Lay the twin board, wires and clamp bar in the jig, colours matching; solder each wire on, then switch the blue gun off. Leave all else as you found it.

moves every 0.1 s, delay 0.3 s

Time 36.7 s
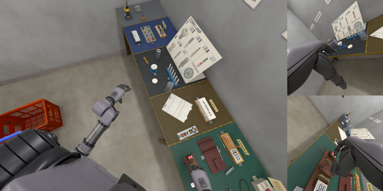C568 R581702204523596517471490595005t516532608i522561610m505543574r489540566l473538560e554611112 L469681322518594529451534420096t515512623i526395624m505394625r484394622l460398603e414644215

R492509512505526510500
R492511511504524509500
R494511509503519506500
R496509506502513503500
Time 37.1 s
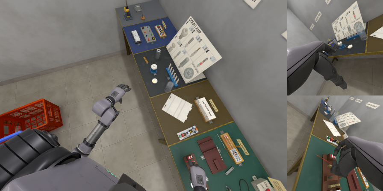C568 R577705209515597518514480597005t516532608i522561610m505543574r489540566l473538560e533621116 L469681322518594529451534420096t515512623i526395624m505394625r484394622l460398603e414644215

R498506503
hold
R501500499500500500500
hold
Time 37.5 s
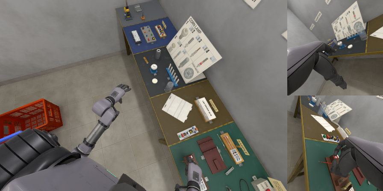C568 R575709212512597519538478590005t516532608i522561610m505543574r489540566l473538560e518628125 L469681322518594529451534420096t515512623i526395624m505394625r484394622l460398603e414644215

R500500500
hold
hold
R498504501497501502500
R495509503493501504500
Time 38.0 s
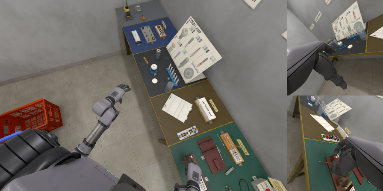C568 R575709212512597519538478590005t516532608i522561610m505543574r489540566l473538560e518628126 L469681322518594529451534420096t515512623i526395624m505394625r484394622l460398603e414644215

R492513505489502505500
R491516505488502506500
R493515503490502505500
R496513502494501503500
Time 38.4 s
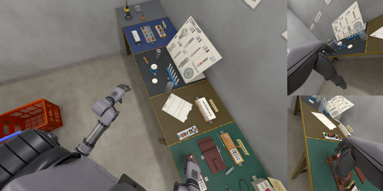C568 R573712213508599513540485590005t516532608i522561610m505543574r489540566l473538560e516630128 L469681322518594529451534420096t515512623i526395624m505394625r484394622l460398603e414644215

R498511500
R500510500499500500500
R500507500
hold
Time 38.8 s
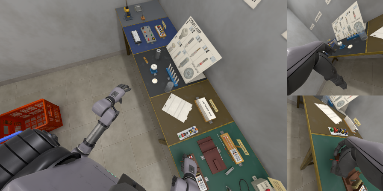C568 R571718213503600501543498590005t516532608i522561610m505543574r489540566l473538560e513634135 L469681322518594529451534420096t515512623i526395624m505394625r484394622l460398603e414644215

Rm500501501
hold
Rt500502500i500498500
Rt500505500i500495499
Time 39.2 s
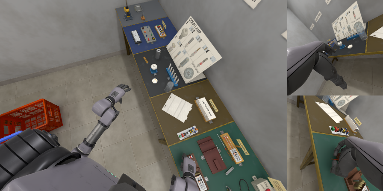C568 R571719214504600501543498590005t516532608i522561610m505543574r489540566l473538560e513635136 L469681322518594529451534420096t515512623i526395624m505394625r484394622l460398603e414644215

Ri500495499
Ri500495500
Rt500503500i500496500
Ri500496500
Rt500503500i500496500
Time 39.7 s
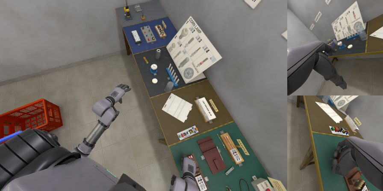C568 R571719214504600501543497590000t516536608i522556609m505543574r489540566l473538560e513635136 L469681322518594529451534420096t515512623i526395624m505394625r484394622l460398603e414644215

Rt500504500
Rt500504500
R496502500t500501499i500498499m500501500
R493500500t501503498i500495497m500501498r500500498l500500498
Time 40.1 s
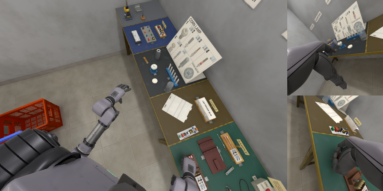C568 R571719214504600501543497590000t516539608i521551610m505543574r489540566l473538560e513635136 L469681322518594529451534420096t515512623i526395624m505394625r484394622l460398603e414644215

R493496500t501504498i500495497m500500497r500500497
R496492500t501502499i500497498m500500497r500500497l500500497
R499489500t500502499m500500497r500500497
R500486500m500500497r500500497l500500498
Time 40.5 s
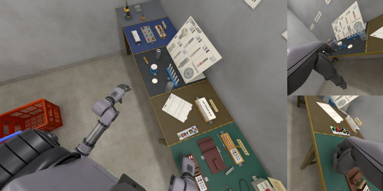C568 R569719214503600500543498590000t516541608i521550610m505544573r489540565l473538559e511635137 L469681322518594529451534420096t515512623i526395624m505394625r484394622l460398603e414644215

R500484500r500501498l500501498
R500484500
R500490500
hold
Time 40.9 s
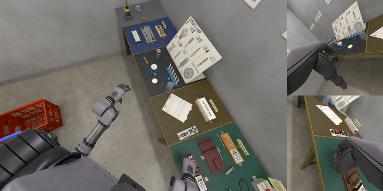C568 R568714214503600500543499590000t515541608i521550610m505544569r489540561l473538556e510634136 L469681322518594529451534420096t515512623i526395624m505394625r484394622l460398603e414644215

hold
hold
R500500505500497501500
R498500511500495501500
R497500521500491502500
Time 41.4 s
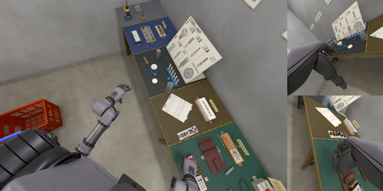C568 R568711214503600500543499590000t515541608i521550610m505543568r488541561l473539555e509632134 L469681322518594529451534420096t515512623i526395624m505394625r484394622l460398603e414644215

R495502528500488502500
R495507530500488502500
R495513527500490502500
R496517519500494502500
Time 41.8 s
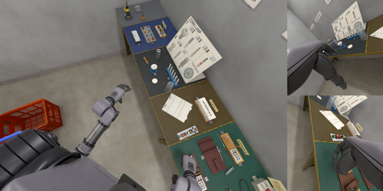C568 R567711219501600500534500594000t515541608i521550610m505543568r488541561l473539555e510635137 L469681322518594529451534420096t515512623i526395624m505394625r484394622l460398603e414644215

R498518511
R499516504
R500512501
R500506500
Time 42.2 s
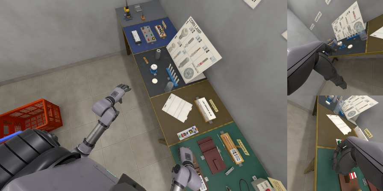C568 R565717229499600500523500597000t515541608i521550610m505543568r488541561l473539555e512641147 L469681322518594529451534420096t515512623i526395624m505394625r484394622l460398603e414644215

hold
hold
hold
Ri500498499
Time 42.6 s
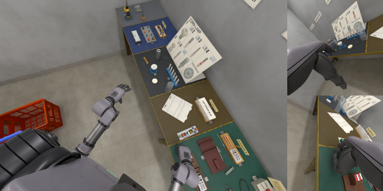C568 R565721230499600500523500597000t515541608i521550610m505543568r488541561l473539555e513642150 L469681322518594529451534420096t515512623i526395624m505394625r484394622l460398603e414644215

Rt500501500i500499500
Rt500499500i500501500
hold
Rt500498500i500502500
Rt500498500i500502500
Rt500495500i500506500m500500503r500499503l500499502
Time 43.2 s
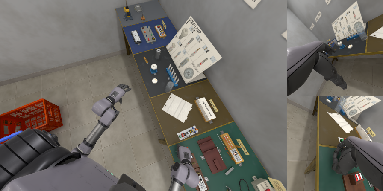C568 R565721230499600500523500597000t515540608i521550610m505543568r488541561l473539555e513642150 L469681322518594529451534420096t515512623i526395624m505394625r484394622l460398603e414644215

Rt500492500i501509500m500500504r500499504l500499503
Rt500494500m500500504r500499504l500499504
Rt500497500m500500503
hold
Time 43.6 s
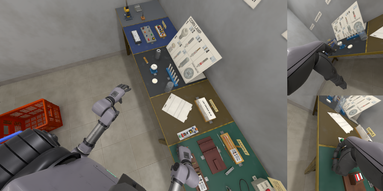C568 R565721230499600500523500597000t515537608i522555610m505543570r489541562l473538556e513642150 L469681322518594529451534420096t515512623i526395624m505394625r484394622l460398603e414644215

Rr500500501l500500501
Rm500500501
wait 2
R500495500
R501490500500499500500
R504487501501499500500
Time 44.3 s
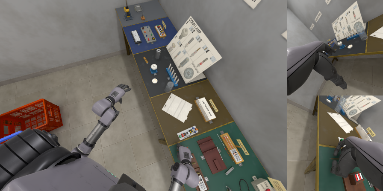C568 R565721230499600500523500597005t515532608i522561610m505543574r489540566l473538560e513642150 L469681322518594529451534420096t515512623i526395624m505394625r484394622l460398603e414644215

R509486502503498499500
R516486504507497498500
R523488505509497498500
R526489505510497498500
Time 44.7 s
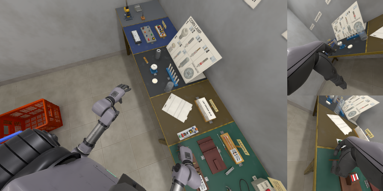C568 R566717230499600501522499598005t515532608i522561610m505543574r489540566l473538560e513642148 L469681322518594529451534420096t515512623i526395624m505394625r484394622l460398603e414644215

R526490505510496497500
R519493504508497498500
R513495503506498499500
R506498501
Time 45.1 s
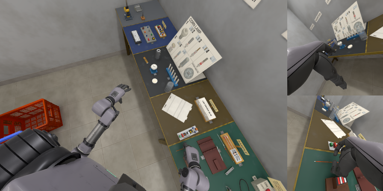C568 R575712232502599513517487598005t515532608i522561610m505543574r489540566l473538560e524641142 L469681322518594529451534420096t515512623i526395624m505394625r484394622l460398603e414644215

R502500500
hold
hold
hold
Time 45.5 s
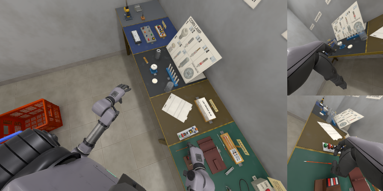C568 R580710234503598520514480597005t515532608i522561610m505543574r489540566l473538560e533640139 L469681322518594529451534420096t515512623i526395624m505394625r484394622l460398603e414644215

R498503500498498500500
R496506501495496500500
R494510502492494500500
R493513502489492500500
R493514501489492500500
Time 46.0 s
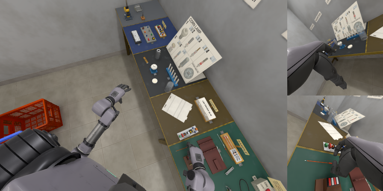C568 R579711234502598519512481597005t515532608i522561610m505543574r489540566l473538560e533640139 L469681322518594529451534420096t515512623i526395624m505394625r484394622l460398603e414644215

R494513501491494500500
R496512500494496500500
R498510500
R499509500499499500500
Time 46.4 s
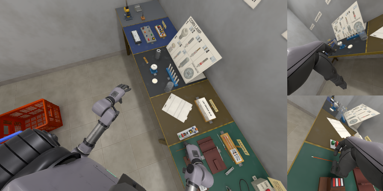C568 R577716234501600505502495600005t515532608i522561610m505543574r489540566l473538560e531644146 L469681322518594529451534420096t515512623i526395624m505394625r484394622l460398603e414644215

R500509500
R500506500
R500502500
hold
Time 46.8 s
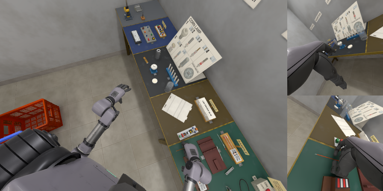C568 R576721234501600501499499600005t515532608i522561610m505543574r489540566l473538560e530645150 L469681322518594529451534420096t515512623i526395624m505394625r484394622l460398603e414644215

hold
Rt500503500i500497500
Rt500504500i499495500
hold
Rt500503500i499495500
Rt500503500i499495500
hold
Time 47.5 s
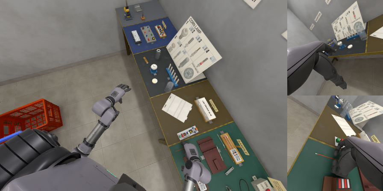C568 R576721234501600501499499600002t515534608i522558609m505543574r489540566l473538560e530646150 L469681322518594529451534420096t515512623i526395624m505394625r484394622l460398603e414644215

Rt500503500i499496500
Rt500503500
hold
Rt500503500
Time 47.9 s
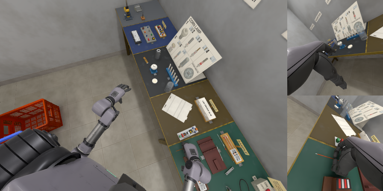C568 R576721234501600501499499600000t515537608i521553609m505543574r489540566l473538560e530646150 L469681322518594529451534420096t515512623i526395624m505394625r484394622l460398603e414644215

Rt500504500
Rt500499500
Rt501501499i500497498m500500499r500500499l500500499
Rt501502499i500496498m500500497r500500497l500500497
